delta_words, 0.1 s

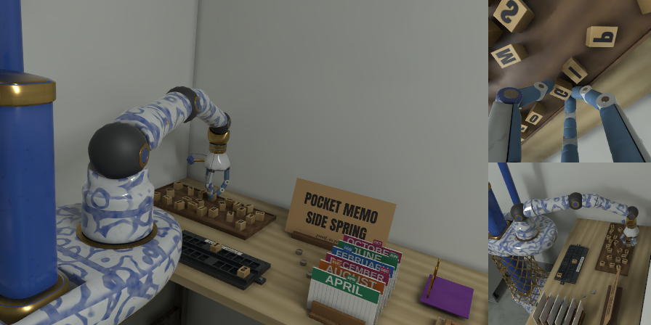R -45 576 1448, 1 100 2, 32 -3 95, 20, tips 0 -34 147, 9 6 147, -8 6 147. Base. Camera 611, 3 30 95, 99 -10 0

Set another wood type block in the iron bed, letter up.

R close 15t500507498i500495499m500495499 B500500500
